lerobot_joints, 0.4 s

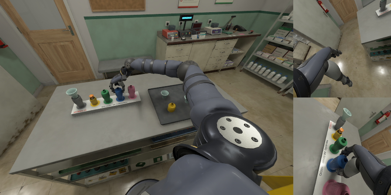R joints 83 48 -90 74 101 -49 -24, 652 -260 104, -1 0 -100, 72 69 -1, 45, tips 14 19 125, 24 79 126, 6 79 125, -10 40 66, -21 40 59. L joints -28 68 72 118 85 -99 7, 350 505 295, 0 0 -100, -100 0 0, 96, tips 15 12 123, 21 -106 124, 4 -106 125, -13 -107 122, -28 -104 102. Torso joints 724. Base. Head -41 45. Camera 112 -53 578, 54 -46 -70, -65 -76 0
{"right_j1.pos": 83.1, "right_j2.pos": 48.4, "right_j3.pos": -90.4, "right_j4.pos": 74.0, "right_j5.pos": 101.3, "right_j6.pos": -49.1, "right_j7.pos": -23.9, "right_grip.pos": 47, "right_thumb_x.pos": 13.9, "right_thumb_y.pos": 19.2, "right_thumb_z.pos": 124.6, "right_index_x.pos": 24.1, "right_index_y.pos": 78.9, "right_index_z.pos": 125.7, "right_middle_x.pos": 6.4, "right_middle_y.pos": 79.2, "right_middle_z.pos": 124.9, "right_ring_x.pos": -10.2, "right_ring_y.pos": 40.1, "right_ring_z.pos": 66.0, "right_little_x.pos": -21.2, "right_little_y.pos": 39.6, "right_little_z.pos": 59.2, "left_j1.pos": -28.4, "left_j2.pos": 68.4, "left_j3.pos": 72.0, "left_j4.pos": 117.7, "left_j5.pos": 84.5, "left_j6.pos": -98.5, "left_j7.pos": 7.2, "left_grip.pos": 100, "left_thumb_x.pos": 15.0, "left_thumb_y.pos": 12.0, "left_thumb_z.pos": 123.1, "left_index_x.pos": 21.1, "left_index_y.pos": -105.7, "left_index_z.pos": 124.2, "left_middle_x.pos": 4.0, "left_middle_y.pos": -106.2, "left_middle_z.pos": 125.3, "left_ring_x.pos": -12.6, "left_ring_y.pos": -106.9, "left_ring_z.pos": 121.5, "left_little_x.pos": -28.2, "left_little_y.pos": -104.4, "left_little_z.pos": 102.2, "t1.pos": 724.2, "forward.pos": 0.0, "left.pos": 0.0, "turn_left.pos": 0.0, "pan.pos": -40.6, "tilt.pos": 44.7}

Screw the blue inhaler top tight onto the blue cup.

{"right_j1.pos": 82.7, "right_j2.pos": 50.1, "right_j3.pos": -90.7, "right_j4.pos": 87.7, "right_j5.pos": 64.1, "right_j6.pos": -52.0, "right_j7.pos": 37.3, "right_grip.pos": 27, "right_thumb_x.pos": 17.0, "right_thumb_y.pos": 36.3, "right_thumb_z.pos": 120.6, "right_index_x.pos": 22.9, "right_index_y.pos": 68.8, "right_index_z.pos": 123.6, "right_middle_x.pos": 6.5, "right_middle_y.pos": 70.5, "right_middle_z.pos": 123.0, "right_ring_x.pos": -10.2, "right_ring_y.pos": 40.1, "right_ring_z.pos": 63.0, "right_little_x.pos": -20.2, "right_little_y.pos": 39.6, "right_little_z.pos": 55.9, "left_j1.pos": -28.5, "left_j2.pos": 68.3, "left_j3.pos": 72.0, "left_j4.pos": 117.9, "left_j5.pos": 84.4, "left_j6.pos": -98.5, "left_j7.pos": 7.1, "left_grip.pos": 100, "left_thumb_x.pos": 15.0, "left_thumb_y.pos": 12.0, "left_thumb_z.pos": 123.1, "left_index_x.pos": 21.1, "left_index_y.pos": -105.7, "left_index_z.pos": 124.2, "left_middle_x.pos": 4.0, "left_middle_y.pos": -106.2, "left_middle_z.pos": 125.3, "left_ring_x.pos": -12.6, "left_ring_y.pos": -106.9, "left_ring_z.pos": 121.5, "left_little_x.pos": -28.2, "left_little_y.pos": -104.4, "left_little_z.pos": 102.2, "t1.pos": 725.2, "forward.pos": 0.0, "left.pos": 0.0, "turn_left.pos": 0.0, "pan.pos": -40.6, "tilt.pos": 44.7}
